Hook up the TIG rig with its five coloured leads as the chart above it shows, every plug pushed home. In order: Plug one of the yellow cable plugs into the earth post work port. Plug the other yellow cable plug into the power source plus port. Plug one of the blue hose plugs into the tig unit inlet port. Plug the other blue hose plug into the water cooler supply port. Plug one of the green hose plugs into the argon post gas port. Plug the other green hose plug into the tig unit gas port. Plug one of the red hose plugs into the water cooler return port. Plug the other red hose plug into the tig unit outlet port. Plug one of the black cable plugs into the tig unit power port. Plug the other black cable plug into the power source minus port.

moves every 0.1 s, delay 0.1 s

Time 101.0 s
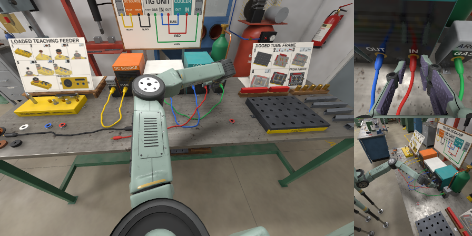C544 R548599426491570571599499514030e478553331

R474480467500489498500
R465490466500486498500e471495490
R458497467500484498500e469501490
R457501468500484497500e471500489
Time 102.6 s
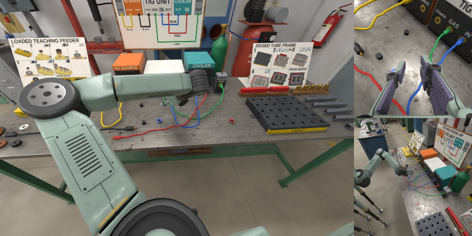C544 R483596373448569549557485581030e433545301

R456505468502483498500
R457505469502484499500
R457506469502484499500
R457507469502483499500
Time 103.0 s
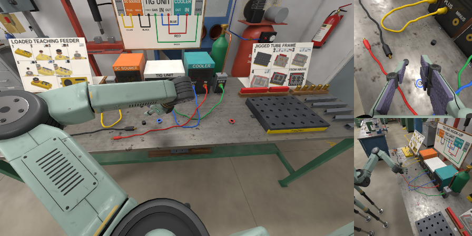C544 R465598359439569539537481591030e424546288

R458511469502482500500
R459515470502482500500
R462519472502482500500
R465521474503482500500e490505479
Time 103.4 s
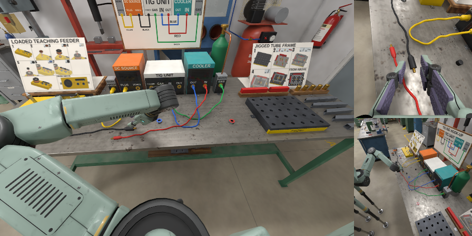C544 R448603347432569525513477596030e417549277

R473518481502486500500e494501485
R481513487501490500500e497501491
R491507493501494500500
hold
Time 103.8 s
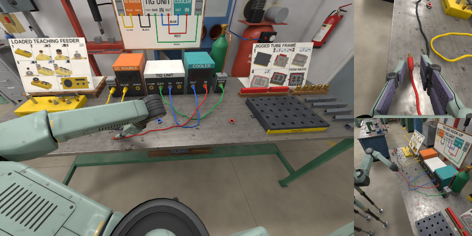C544 R438610339428568515495474597030e415550272

hold
hold
R497506502499497500493
R493512504499493500500
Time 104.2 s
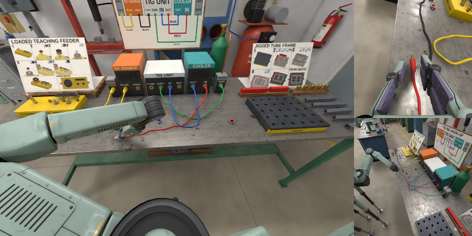C544 R438610339428568514494474596030e415550273

R493516505500493500500
R494516505500495500500
R496514504500497500500
R497512503
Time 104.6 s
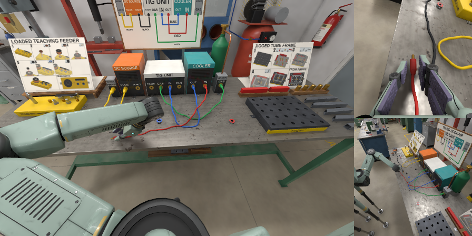C544 R435617341427568507485475596023e415554277

R499507502
hold
R500500500
R500500500500500500477
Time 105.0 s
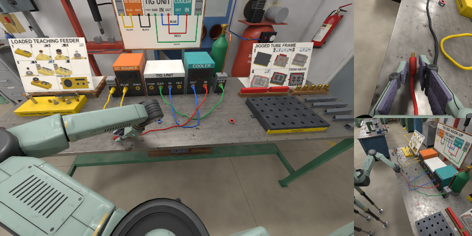C544 R434619342427568506484475595023e415555277

hold
hold
hold
hold
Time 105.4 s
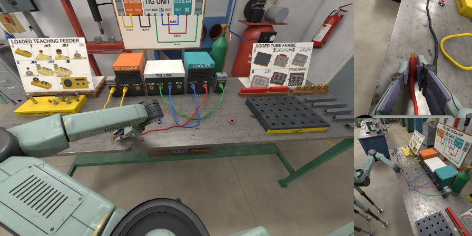C544 R434619342427568506484475595015e415555278

hold
hold
hold
R500493501500505500500
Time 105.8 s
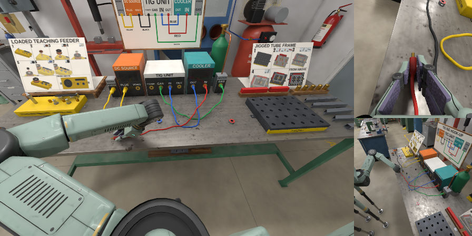C544 R434619342427568506484475595014e415555278

R501486502499510500500
R501477502498514499500
R502473503497517499500
R503471504497519500500
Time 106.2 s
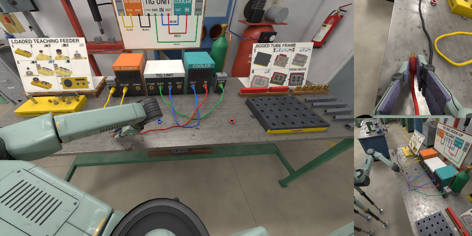C544 R435612342429569516499476597014e415549270

R504472506497520501500
R506474508497520500500
R508475510497519500500
R512477513497520501500
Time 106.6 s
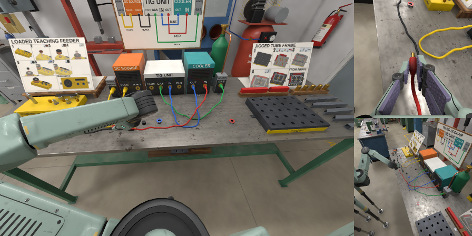C544 R437601345436570532526481595014e414544260

R517480517498520501500e498506497
R524486523498519501500e496516512
R530490530498519501500e499513523
R534496534498518502500
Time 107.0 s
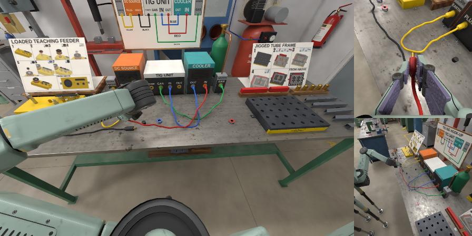C544 R445594353446571546552485584014e414548264

R537499536498517502500
R539501537498517501500
R540501537499516501500
R539501537499516501500
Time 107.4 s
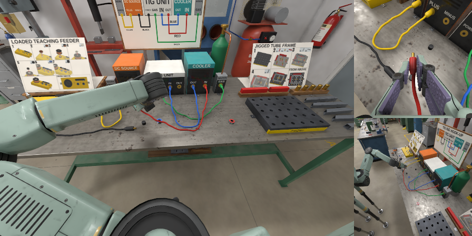C544 R460593368456571555571490570014e418548278

R539501537499516502500
R540502538499517502500
R540502538499517501500
R539501537499516501500
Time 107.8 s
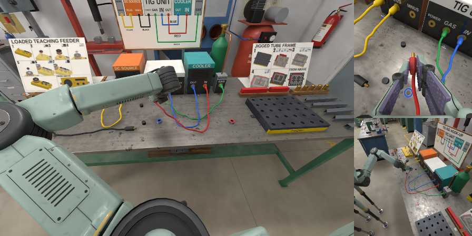C544 R477594384468571562585493552014e425549293

R539501537499516502500
R540501537500517502500
R539502537500517502500
R535505537500515502500
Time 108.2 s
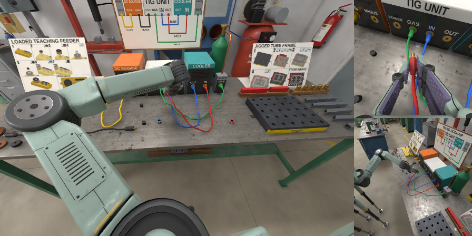C544 R493594399481572567595497531014e434551305

R531510538500514502500
R523516534500511501500
R514520530500508500500
R508520524500506500500
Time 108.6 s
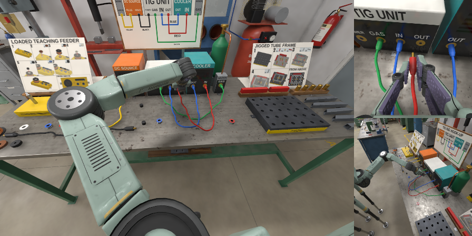C544 R504599414491572568599500513014e441557314

R504518519501504501500
R501510510
hold
hold
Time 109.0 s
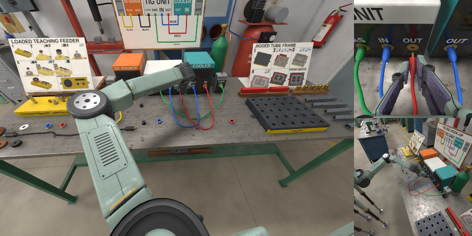C544 R506605421494572569600501508014e443560317

hold
hold
hold
R499500503
R499501506501501500500
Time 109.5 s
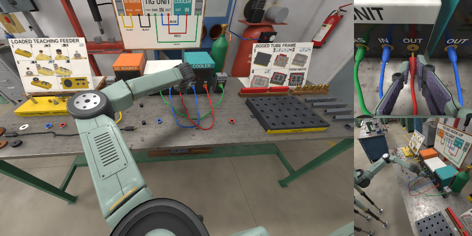C544 R506605421494572569600500509014e443560317

R499501507
R499500507
R500499506
R500500505
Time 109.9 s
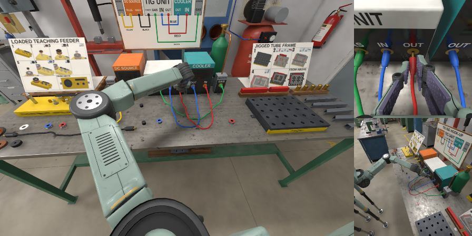C544 R506605424494571570600500508014e444561318

R500500505
R500500505
hold
hold
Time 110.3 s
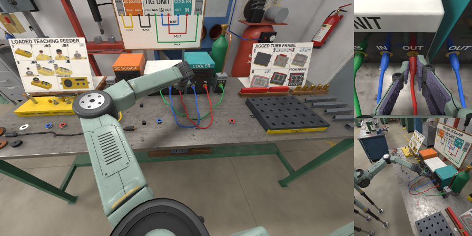C544 R506605425494571570600500508014e445561319

hold
R499500505
R499501508
R498501510
R497501510
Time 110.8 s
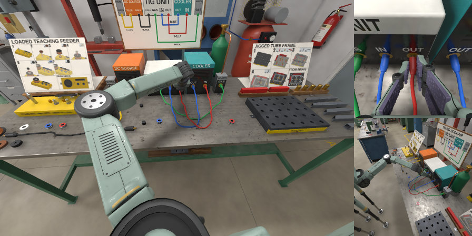C544 R505605427494572569600500508014e446562319

R497501511
R496501513
hold
R498501508
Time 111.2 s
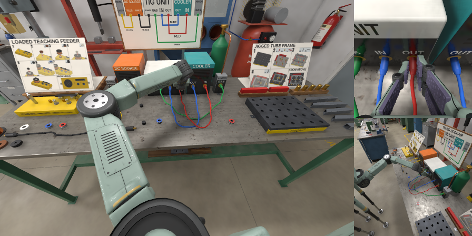C544 R505605428495573568600500507014e447562320

R499501505
R500500501
R500500499
R500500498
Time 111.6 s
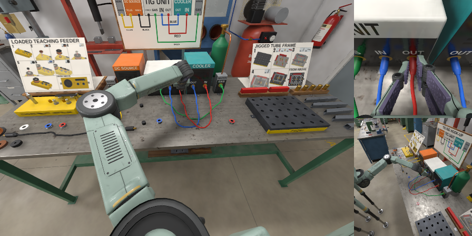C544 R505605428495571570600500508014e446562319

R500500498
hold
hold
R500500498500500500515
hold
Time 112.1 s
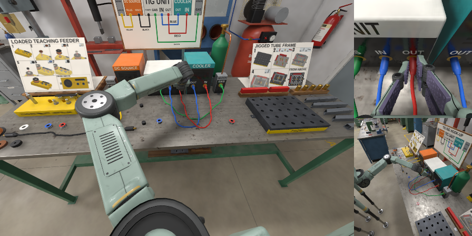C544 R505605428495571570600500508014e446562319

hold
hold
hold
hold
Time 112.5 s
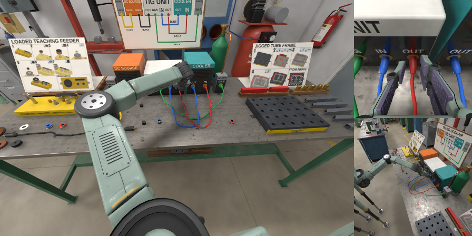C544 R505605427495571570600500508029e446562319

R501494496
R501484490500501499500
R497475482500504499500
R490470475500508499500
R482476471500513498500
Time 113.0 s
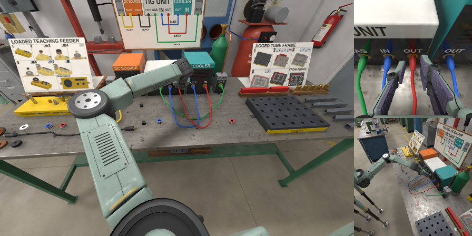C544 R505598422498571571600499504029e440558314

R475485471500517498500
R470494472500519497500
R470499474500520497500
R468502474500520497500
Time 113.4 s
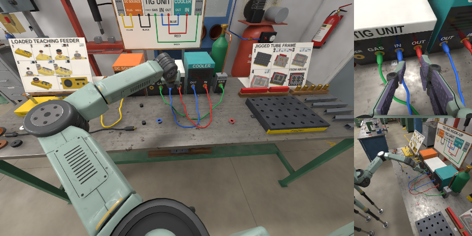C544 R494592410517570569598496480029e424562297

R469503474500520497500
R468505473500520496500
R468505473499520496500
R469505474499520497500
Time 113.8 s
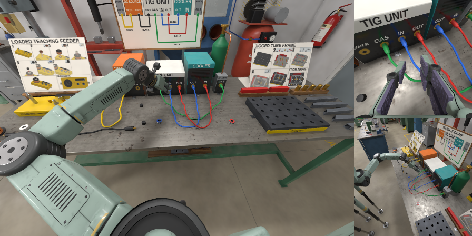C544 R482593399538569562588493454029e414574283

R470506474499520497500
R469507474499520497500
R469506474499520497500
R469506474498520497500
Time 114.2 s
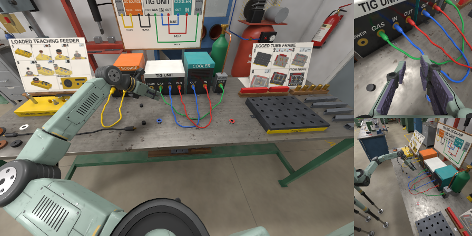C544 R469596388556568548572489431029e411585275

R469506473498520497500
R470507474498520498500
R469509474498520498500
R468511473497521498500
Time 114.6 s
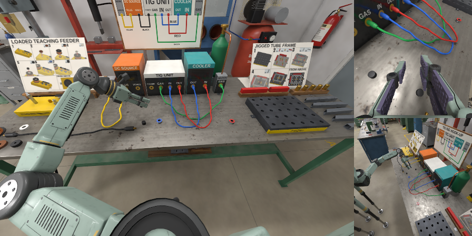C544 R456598376569566529550485414029e411589274

R468514472497520498500
R468518471497520499500
R468522471497519499500e501497505
R471521474497517499500e499487504
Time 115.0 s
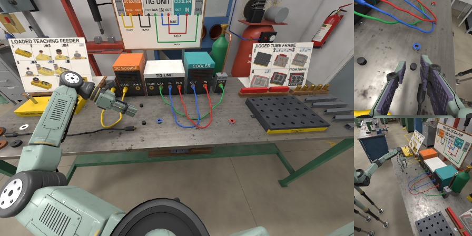C544 R443604365576565506524482405029e412590276

R478517481498513499500e499484501
R486511488499508500500e499487502
R494506494
hold
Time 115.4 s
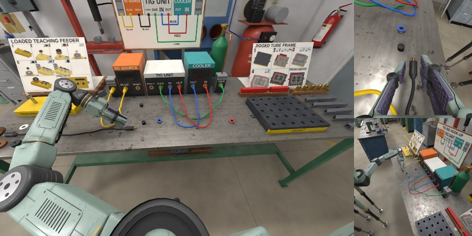C544 R435609358577564493508480402029e411585276

hold
hold
R505506501500501500500e500498499
R510513500e499496498
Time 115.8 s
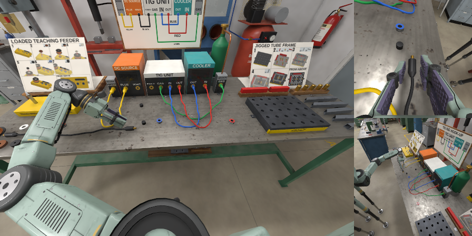C544 R436611358577564493508479402029e411585276

R509516499500501500500e499499496
R505515498
R503514497
R502512497
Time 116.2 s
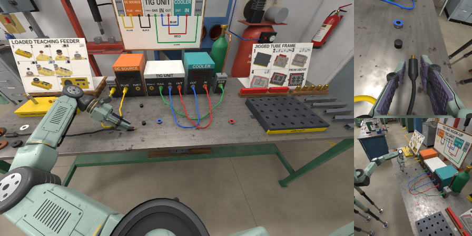C544 R439618357576564492507479402029e411587274

R501507498
hold
R500500500
R500500500500500500470
hold
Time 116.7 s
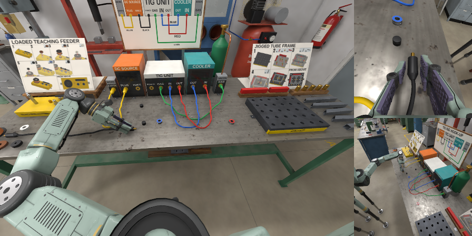C544 R439620356576564492507479402029e411588273

hold
hold
hold
hold
